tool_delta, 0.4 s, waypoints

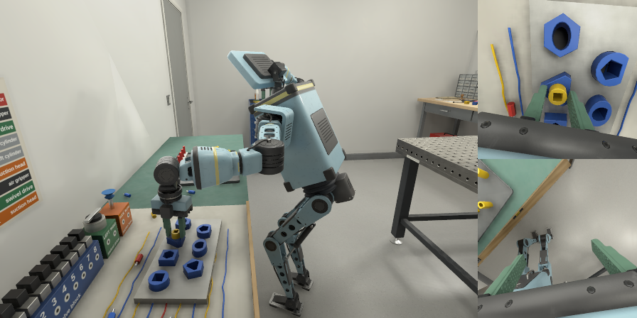R 178 197 1701, 0 100 0, 49 0 87, 110. L -215 474 685, -1 100 0, 98 1 -21, 35. Base. Camera 528, -1 33 94, 100 4 0

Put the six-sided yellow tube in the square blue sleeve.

R500500500 L500500492500500500503 B500500500
